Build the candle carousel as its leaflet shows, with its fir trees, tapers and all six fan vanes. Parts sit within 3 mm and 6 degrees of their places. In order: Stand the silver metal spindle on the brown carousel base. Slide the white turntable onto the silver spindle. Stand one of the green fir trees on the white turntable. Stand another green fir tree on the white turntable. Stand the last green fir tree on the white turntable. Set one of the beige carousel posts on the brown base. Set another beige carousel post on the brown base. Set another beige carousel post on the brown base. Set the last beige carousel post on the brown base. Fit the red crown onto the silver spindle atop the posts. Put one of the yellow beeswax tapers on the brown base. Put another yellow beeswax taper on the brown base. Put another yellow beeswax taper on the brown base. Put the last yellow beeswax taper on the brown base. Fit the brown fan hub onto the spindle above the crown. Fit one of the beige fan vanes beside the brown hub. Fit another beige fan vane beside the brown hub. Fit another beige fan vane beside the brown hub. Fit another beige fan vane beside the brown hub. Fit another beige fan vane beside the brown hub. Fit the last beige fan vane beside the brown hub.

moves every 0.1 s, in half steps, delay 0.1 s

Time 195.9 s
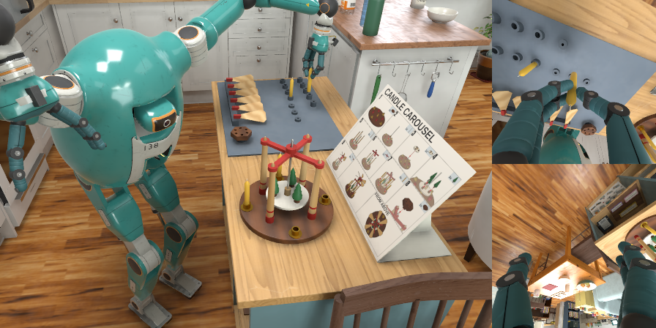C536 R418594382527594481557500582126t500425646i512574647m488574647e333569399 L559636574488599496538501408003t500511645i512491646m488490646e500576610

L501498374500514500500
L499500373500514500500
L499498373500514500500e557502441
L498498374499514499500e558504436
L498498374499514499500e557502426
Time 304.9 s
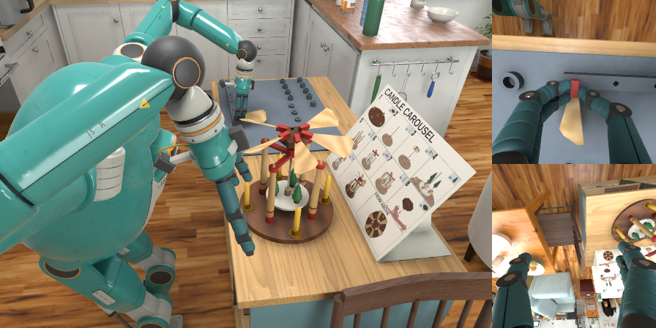C536 R498594354533594503492500600126t500425646i512574647m488574647e422568313 L492666557489599497487502599008t500514645i512489646m488488646e433580581

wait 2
L500494500
L500488500
L500476500
L500466497499502499500
L502456493500512500500
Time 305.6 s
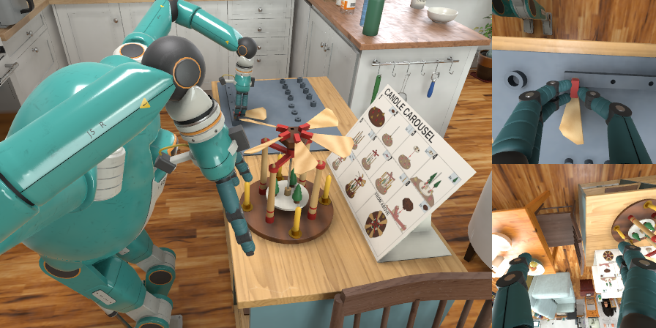C536 R498594354533594503492500600126t500425646i512574647m488574647e422568313 L492660557490599496489502599008t500514645i512489646m488488646e431580582

L505452487500526500500
L509454475500542500500
L511458465500556500500e523490492
L516462455500568500500e532486490
L518462448499574501500
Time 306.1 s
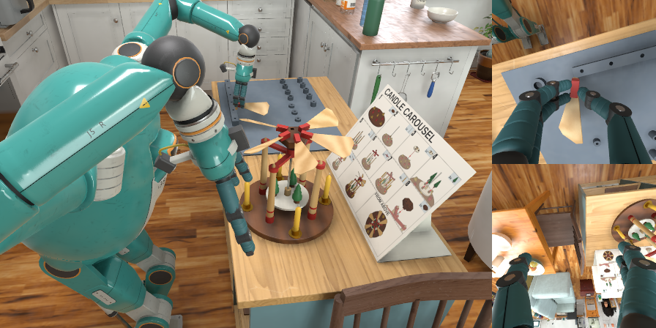C536 R498594354533594503492500600126t500425646i512574647m488574647e422568313 L495649550490599501530502595008t500514645i512489646m488488646e435577580

L516466444499576501500
L518466443499576499500
L519466441499576499500
L521466440499576501500
L519468438499574501500e546480476
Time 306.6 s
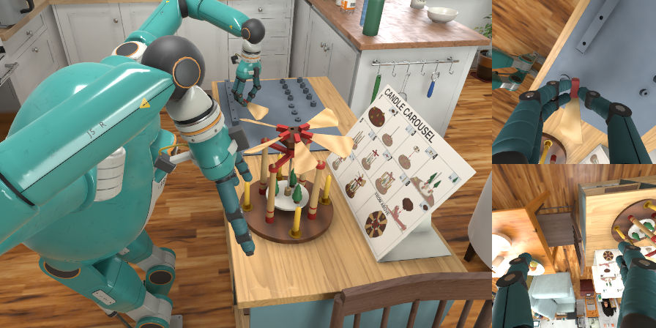C536 R498594354533594503492500600126t500425646i512574647m488574647e422568313 L500639532493599508589503545008t500514645i512489646m488488646e447574576

L519468438500574500500
L519466438499576499500
L519468438497576500500
L521468440499576501500
L519468438500576500500
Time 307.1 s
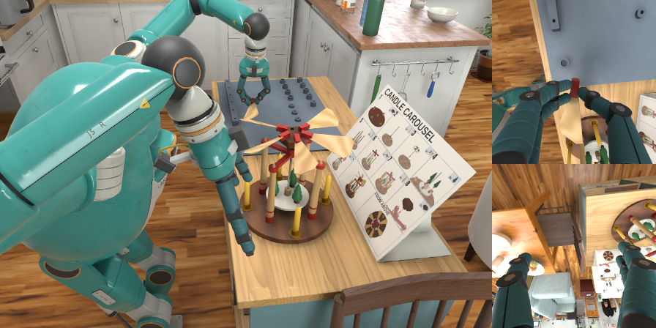C536 R498594354533594503492500600126t500425646i512574647m488574647e422568313 L506630516499599510597503476008t500514645i512489646m488488646e459570569

L521468437499576499500e540484466
L519468438499576501500e538484465
L519468438499576501500e535484465
L521468437500574500500
L521466437499576499500
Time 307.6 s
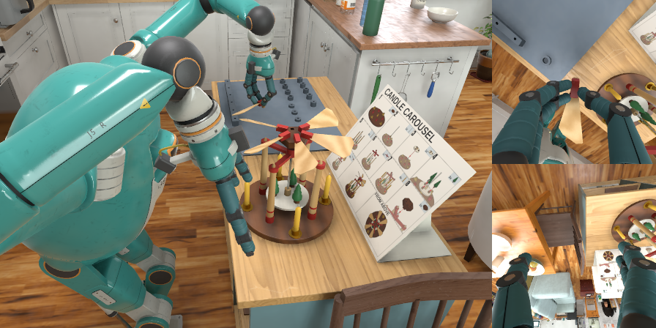C536 R498594354533594503492500600126t500425646i512574647m488574647e422568313 L511621498506599508558503418008t500514645i512489646m488488646e469566559

L521470437497576500500
L521470437499576501500
L521468437500576500500
L521468437499576499500e531492455
L521470437499576499500e527490456
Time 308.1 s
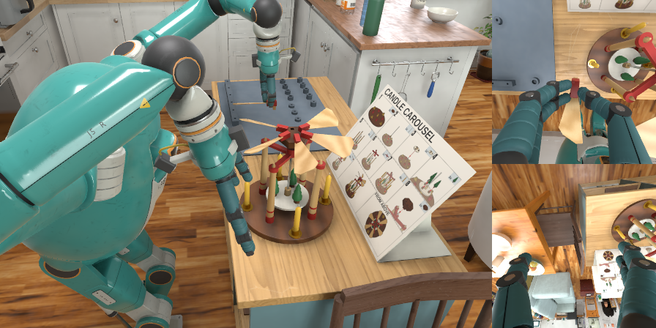C536 R498594354533594503492500600126t500425646i512574647m488574647e422568313 L517612481510600502489503401008t500514645i512489646m488488646e479565548

L521470437500576500500
L521472437500576500500
L522472439500576500500
L522474439499576499500
L521476440499576499500
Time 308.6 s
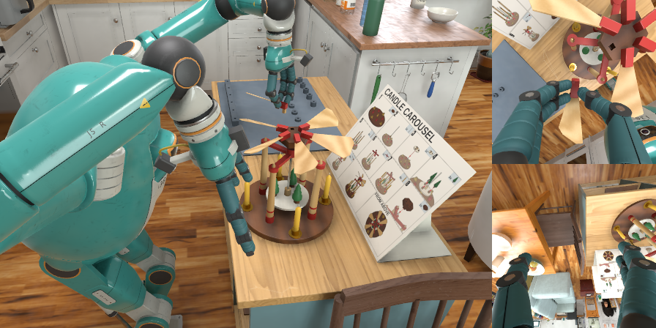C536 R498594354533594503492500600126t500425646i512574647m488574647e422568313 L522605465509600496432503427008t500514645i512489646m488488646e487565534

L519480444500576500500
L517488451500570500500
L513496461500560500500e514504462
L508504473499544499500e509504475
L505510482499528499500e506506486
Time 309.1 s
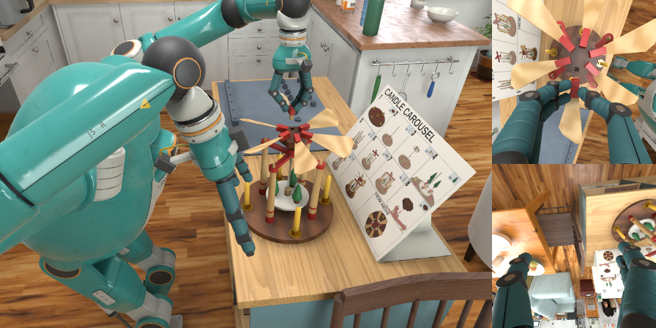C536 R498594354533594503492500600126t500425646i512574647m488574647e422568313 L526603453505600492403503477008t500514645i512489646m488488646e492567522

L503512492499514499500
L500508497
hold
hold
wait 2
L501500501501500501500
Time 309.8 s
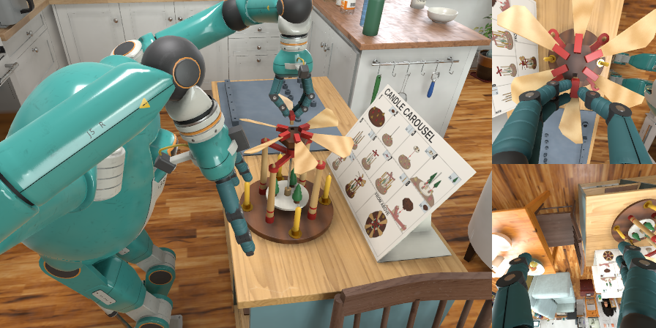C536 R498594354533594503492500600126t500425646i512574647m488574647e422568313 L527605452505599491401504483008t500514645i512489646m488488646e492568522

hold
L500500500
hold
hold
L500502497503500500500
L502502496504502502500
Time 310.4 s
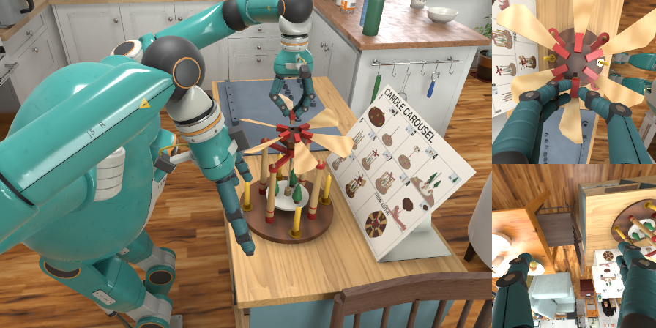C536 R498594354533594503492500600126t500425646i512574647m488574647e422568313 L527605452504600493401503483008t500514645i512489646m488488646e492568521

L503504494506502503500
L503506494507502502500
L502506493508502503500
L502506493508502503500
L503508494
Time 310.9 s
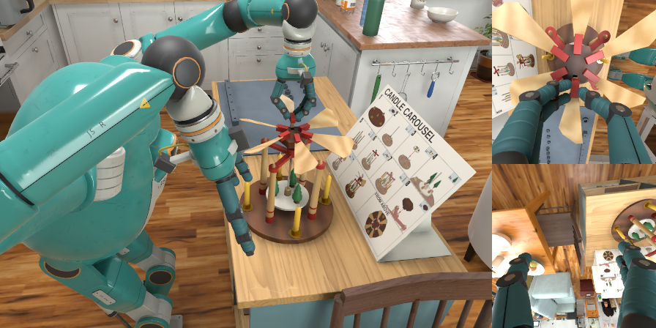C536 R498594354533594503492500600126t500425646i512574647m488574647e422568313 L527606451502600499401501485008t500514645i512489646m488488646e493567515

L501510499503500500500
L501510501
L499510501
L499510501499498499500
L498510504496496498500
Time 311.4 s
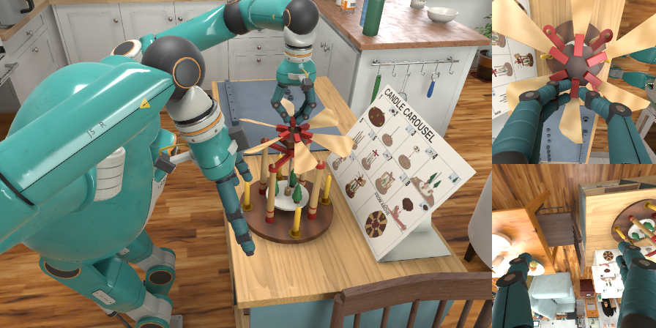C536 R498594354533594503492500600126t500425646i512574647m488574647e422568313 L527609451502600500401502484008t500514645i512489646m488488646e494568515

L496508504496496498500
L494506505496494498500
L493506507494494497500
L493506507494494497500
L496506504496494498500
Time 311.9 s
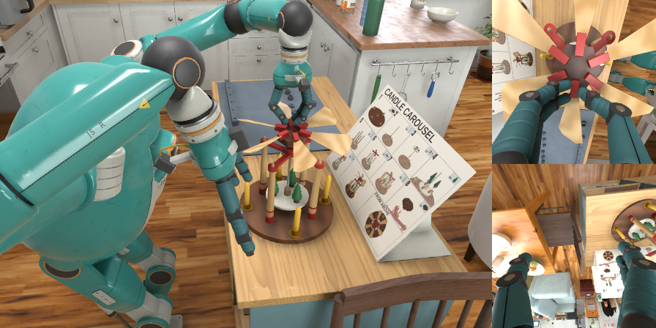C536 R498594354533594503492500600126t500425646i512574647m488574647e422568313 L526611452505600495402504479008t500514645i512489646m488488646e493570521

L498504504496496498500
hold
hold
hold
Lt500497499i500503499m500502499
Lt500499500i500501500m500501500
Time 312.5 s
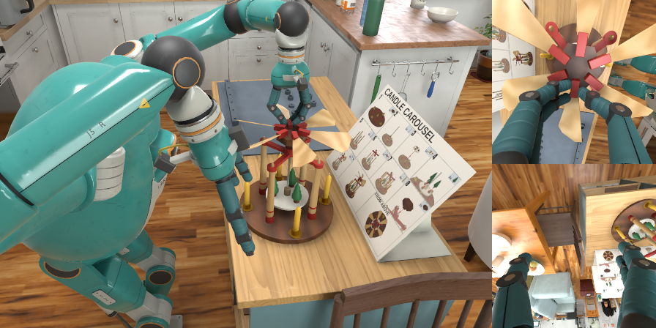C536 R498594354533594503492500600126t500425646i512574647m488574647e422568313 L526611453505600494403504478008t500514645i512489646m488488647e493570522

Lt500502500i500498500m500498500
Lt500502500i500498500m500498500
Li500498500
Lm500499500
hold
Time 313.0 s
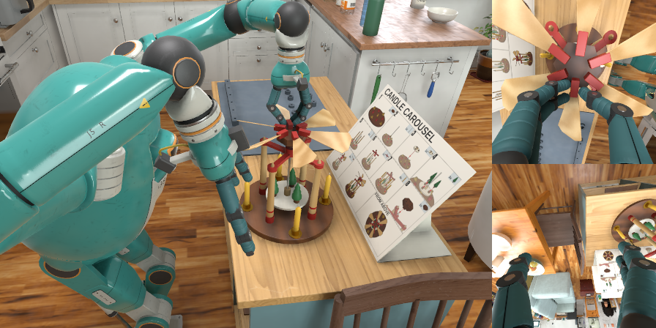C536 R498594354533594503492500600126t500425646i512574647m488574647e422568313 L526611453505600494403504478013t500516646i512486647m488486647e493570522

hold
hold
L500494500
L500488497
L502482490503502500500i500499500
L502478482506506503500t500503500i500496500m500497500
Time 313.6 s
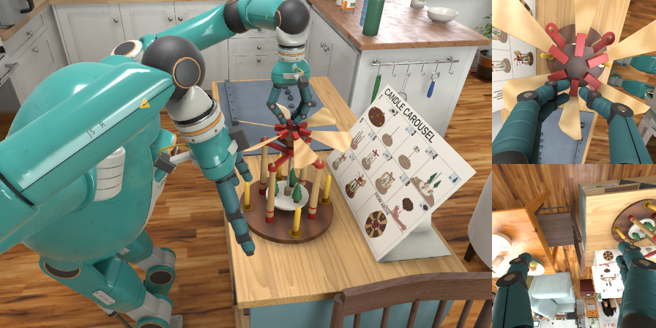C536 R498594354533594503492500600126t500425646i512574647m488574647e422568313 L526608451505600495402504479013t500516646i512486647m488486647e493569521

L505478473505508506500
L508482468507508505500t500502500
L507490469507508505500
L505498476506506503500
L502502487
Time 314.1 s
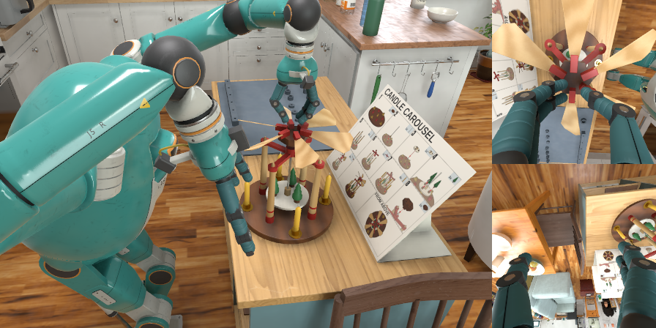C536 R498594354533594503492500600126t500425646i512574647m488574647e422568313 L527605445500600500401500486019t500519646i512483647m488483647e494567508

L502500496500502500500
hold
L500500500
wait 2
L500502500
L500504500
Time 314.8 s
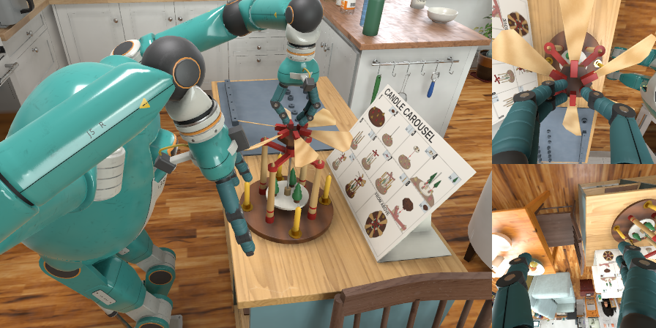C536 R498594354533594503492500600126t500425646i512574647m488574647e422568313 L527605444500600500401500486019t500519646i512483647m488483647e494567508

L500508500
L501512499
L501512499
L500510500
hold
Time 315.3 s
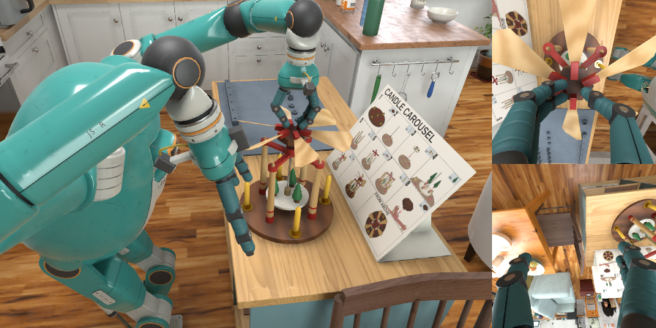C536 R498594354533594503492500600126t500425646i512574647m488574647e422568313 L527608444500600500401500486018t500518646i512483647m488483647e495568508

L500504500
L500504500
hold
Lm500499500
hold
Lt500501500
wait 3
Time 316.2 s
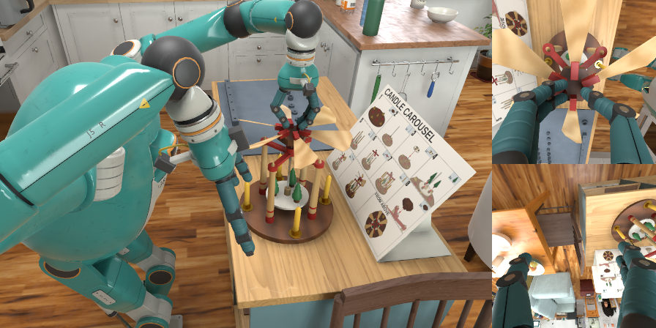C536 R498594354533594503492500600126t500425646i512574647m488574647e422568313 L527608444500600500401500486018t500518645i512483646m488483646e495568508

L500504497501500499500
hold
L500504497503502500500i500499501
hold
Lm500498501
L500504500
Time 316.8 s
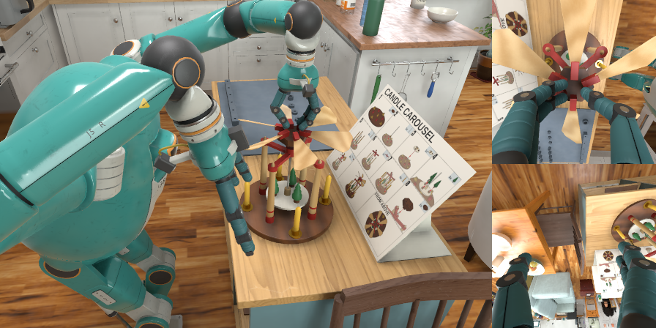C536 R498594354533594503492500600126t500425646i512574647m488574647e422568313 L527608443501600501401501487018t500518645i512483647m488483646e495568507

hold
Li500498500
hold
hold
L500504500500500497500
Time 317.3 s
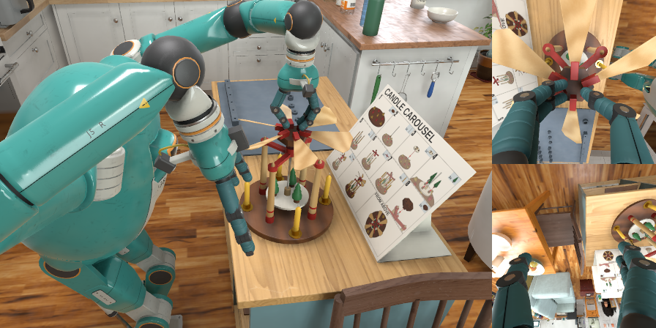C536 R498594354533594503492500600126t500425646i512574647m488574647e422568313 L527608443501600501401501487019t500518645i512482647m488482647e495568507

L499504499t500502501
L497504500500500497500
L499504501499500496500
L500504500500500497500
hold
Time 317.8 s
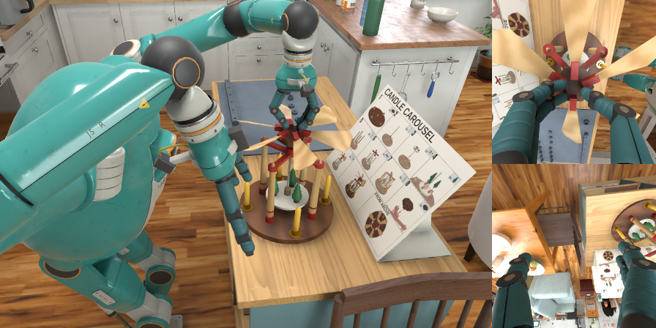C536 R498594354533594503492500600126t500425646i512574647m488574647e422568313 L527608443504600501401504487019t500519645i512482647m488482647e494568508

Li500501500
hold
hold
hold
hold
hold
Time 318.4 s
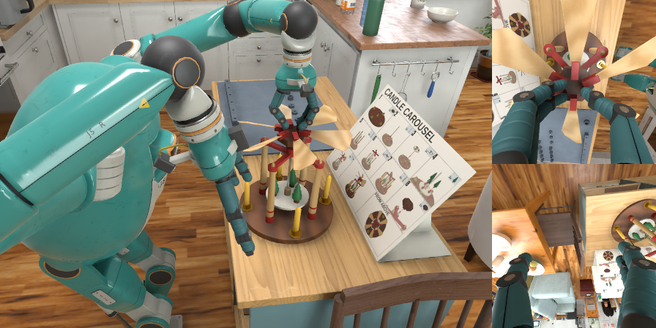C536 R498594354533594503492500600126t500425646i512574647m488574647e422568313 L527608443504600501401504487019t500519646i512483646m488482647e494568508

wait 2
Lt500501501
hold
Li500500501
L501502501t500501500
L501498501
L500494500m500499500
L500484497
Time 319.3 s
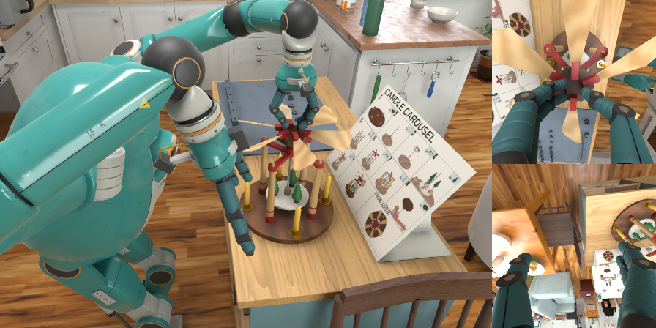C536 R498594354533594503492500600126t500425646i512574647m488574647e422568313 L527607443504600501401504487021t500520646i512482647m488481647e494567508

L500474494t500499500i500500499m500501500
L501462486e491476478
Re496494501 L504454477t500501500i500498500m500499500e482458465
L504450469t500510500i500489500m500490500e476456457
L504456466t500518500i500481500m500482500e484474450
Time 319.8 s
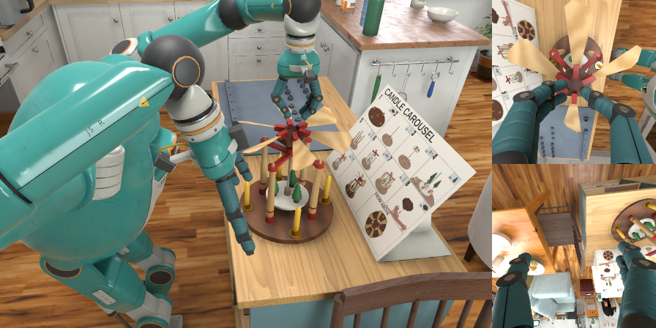C536 R498594354533594503492500600126t500425646i512574647m488574647e422568313 L528597439504600501401504487025t500522646i512480647m488479647e491560500

L502464473t500520500i500480500m500480500
L503476483
L503492494
hold
L500500500
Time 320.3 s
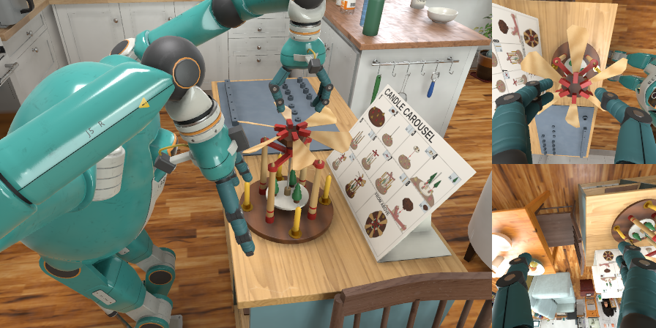C536 R498594354533594503492500600126t500425646i512574647m488574647e422568313 L528591435504600501401504487064t500541646i512460647m488460647e489557494

hold
hold
hold
hold
hold
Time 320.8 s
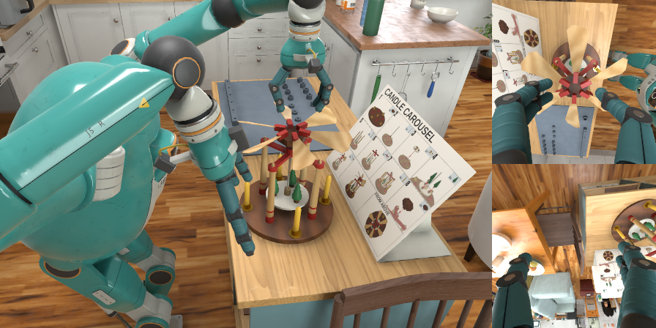C536 R498594354533594503492500600126t500425646i512574647m488574647e422568313 L528591435504600501401504487064t500541646i512460647m488460647e489557494

hold
hold
hold
hold
hold
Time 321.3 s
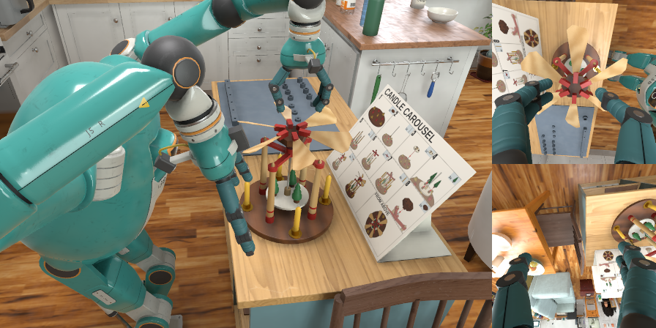C536 R498594354533594503492500600126t500425646i512574647m488574647e422568313 L528591435504600501401504487064t500541646i512460647m488460647e489557494

done
